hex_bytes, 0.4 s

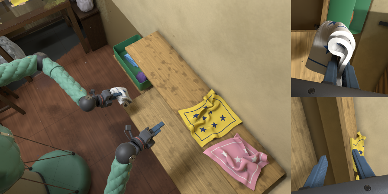R 50 956 300, 71 31 63, 23 -95 21, 50. L -177 1122 555, 73 50 48, 41 -87 28, 10. Base. Camera 2079, -2 90 43, 100 2 0

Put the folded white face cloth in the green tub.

8008008008008008008BBC5E97D7FD9BC8007F6F27800800800
